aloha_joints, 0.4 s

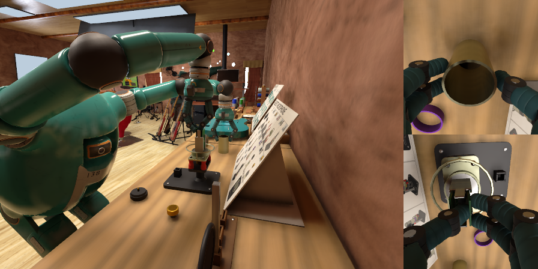R joints 139 39 -76 78 113 -101 -108, 504 16 193, -5 0 -100, -100 1 5, 0, tips 0 -8 145, 12 7 147, -12 6 146. L joints 120 84 -84 93 -77 88 30, 552 331 71, -1 -1 -100, 100 -8 -1, 44, tips 0 31 145, 12 -30 146, -12 -30 147. Torso joints 338. Base. Camera 657 -566 328, -22 94 -26, 97 23 -1
[2.092, 1.459, -1.468, 1.616, -1.340, 1.535, 0.532, 0.35, 0.000, 0.031, 0.145, 0.012, -0.030, 0.146, -0.012, -0.030, 0.147, 2.423, 0.681, -1.324, 1.355, 1.964, -1.764, -1.879, 0.00, 0.000, -0.008, 0.145, 0.012, 0.007, 0.147, -0.012, 0.006, 0.146, 0.338, 0.000, 0.000, 0.000]

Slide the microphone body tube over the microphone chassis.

[2.138, 1.449, -1.440, 1.608, -1.320, 1.601, 0.553, 0.23, 0.000, 0.023, 0.143, 0.012, -0.024, 0.145, -0.012, -0.024, 0.146, 2.423, 0.683, -1.322, 1.361, 1.965, -1.763, -1.875, 0.00, 0.000, -0.009, 0.145, 0.012, 0.007, 0.147, -0.012, 0.006, 0.146, 0.338, 0.000, 0.000, 0.000]
